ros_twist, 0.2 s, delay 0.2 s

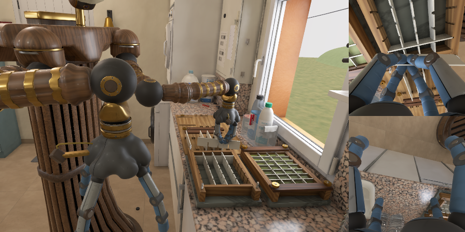R 615 -470 323, 0 0 -100, 0 100 0, 195, tips 0 -110 179, 109 0 179, 0 109 179, -109 0 179. L 657 290 173, 0 0 -100, -46 -89 0, 6, tips 0 13 179, 13 1 178, -1 -13 179, -13 -1 178. Base. Camera 895 -788 697, -41 84 -35, 89 45 4

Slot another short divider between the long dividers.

right_twist: {linear: {x: 0.000, y: 0.000, z: 0.000}, angular: {x: 0.00, y: 0.00, z: 0.00}}
right_gripper: {position: 0.195}
right_thumb: {thumb_x: 0.000, thumb_y: 0.000, thumb_z: 0.000}
right_index: {index_x: 0.000, index_y: 0.000, index_z: 0.000}
right_middle: {middle_x: 0.000, middle_y: 0.000, middle_z: 0.000}
right_ring: {ring_x: 0.000, ring_y: 0.000, ring_z: 0.000}
left_twist: {linear: {x: 0.004, y: -0.025, z: -0.069}, angular: {x: 0.03, y: 0.02, z: 0.13}}
left_gripper: {position: 0.000}
left_thumb: {thumb_x: 0.000, thumb_y: 0.000, thumb_z: 0.000}
left_index: {index_x: 0.003, index_y: -0.009, index_z: 0.003}
left_middle: {middle_x: 0.000, middle_y: 0.000, middle_z: 0.000}
left_ring: {ring_x: -0.001, ring_y: 0.006, ring_z: 0.004}
cmd_vel: {linear: {x: 0.000, y: 0.000}, angular: {z: 0.00}}
